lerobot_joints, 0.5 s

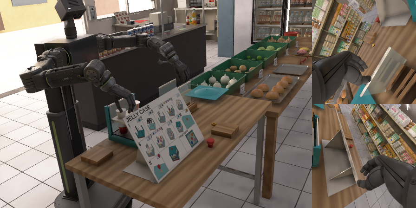R joints 84 70 -75 80 97 -63 -18, 575 -418 294, 0 0 -100, 90 43 0, 20, tips 12 23 104, 18 56 105, 4 56 106, -10 56 102, -24 57 92. L joints 83 55 -89 96 63 -55 16, 604 263 208, 8 23 -97, -89 46 4, 20, tips 13 -23 105, 18 -56 105, 3 -56 105, -11 -56 102, -24 -58 92. Torso joints 775. Base. Camera 1144 -1417 763, -37 85 -37, 93 37 -8
{"right_j1.pos": 84.4, "right_j2.pos": 70.2, "right_j3.pos": -75.5, "right_j4.pos": 80.3, "right_j5.pos": 97.0, "right_j6.pos": -63.3, "right_j7.pos": -17.6, "right_grip.pos": 25, "right_thumb_x.pos": 12.4, "right_thumb_y.pos": 22.8, "right_thumb_z.pos": 104.2, "right_index_x.pos": 17.9, "right_index_y.pos": 55.8, "right_index_z.pos": 105.4, "right_middle_x.pos": 3.5, "right_middle_y.pos": 55.9, "right_middle_z.pos": 105.6, "right_ring_x.pos": -10.2, "right_ring_y.pos": 55.5, "right_ring_z.pos": 102.2, "right_little_x.pos": -23.6, "right_little_y.pos": 57.3, "right_little_z.pos": 92.2, "left_j1.pos": 83.3, "left_j2.pos": 55.2, "left_j3.pos": -89.3, "left_j4.pos": 95.5, "left_j5.pos": 63.1, "left_j6.pos": -54.9, "left_j7.pos": 16.2, "left_grip.pos": 25, "left_thumb_x.pos": 12.7, "left_thumb_y.pos": -23.0, "left_thumb_z.pos": 104.7, "left_index_x.pos": 17.7, "left_index_y.pos": -55.8, "left_index_z.pos": 104.9, "left_middle_x.pos": 3.3, "left_middle_y.pos": -55.7, "left_middle_z.pos": 105.1, "left_ring_x.pos": -10.5, "left_ring_y.pos": -56.0, "left_ring_z.pos": 102.2, "left_little_x.pos": -23.6, "left_little_y.pos": -57.9, "left_little_z.pos": 92.0, "t1.pos": 774.8, "forward.pos": 0.0, "left.pos": 0.0, "turn_left.pos": 0.0}

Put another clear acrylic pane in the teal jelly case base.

{"right_j1.pos": 84.4, "right_j2.pos": 70.2, "right_j3.pos": -75.5, "right_j4.pos": 80.3, "right_j5.pos": 97.0, "right_j6.pos": -63.3, "right_j7.pos": -17.6, "right_grip.pos": 25, "right_thumb_x.pos": 12.2, "right_thumb_y.pos": 23.0, "right_thumb_z.pos": 104.1, "right_index_x.pos": 17.9, "right_index_y.pos": 56.0, "right_index_z.pos": 105.4, "right_middle_x.pos": 3.6, "right_middle_y.pos": 55.9, "right_middle_z.pos": 105.6, "right_ring_x.pos": -10.1, "right_ring_y.pos": 55.5, "right_ring_z.pos": 102.4, "right_little_x.pos": -23.5, "right_little_y.pos": 57.5, "right_little_z.pos": 92.2, "left_j1.pos": 79.1, "left_j2.pos": 54.5, "left_j3.pos": -90.1, "left_j4.pos": 94.0, "left_j5.pos": 59.7, "left_j6.pos": -50.7, "left_j7.pos": 17.9, "left_grip.pos": 25, "left_thumb_x.pos": 12.9, "left_thumb_y.pos": -23.0, "left_thumb_z.pos": 104.7, "left_index_x.pos": 17.7, "left_index_y.pos": -56.5, "left_index_z.pos": 104.9, "left_middle_x.pos": 3.2, "left_middle_y.pos": -55.5, "left_middle_z.pos": 105.0, "left_ring_x.pos": -10.5, "left_ring_y.pos": -56.4, "left_ring_z.pos": 102.2, "left_little_x.pos": -23.6, "left_little_y.pos": -57.9, "left_little_z.pos": 92.0, "t1.pos": 774.8, "forward.pos": 0.0, "left.pos": 0.2, "turn_left.pos": 0.0}
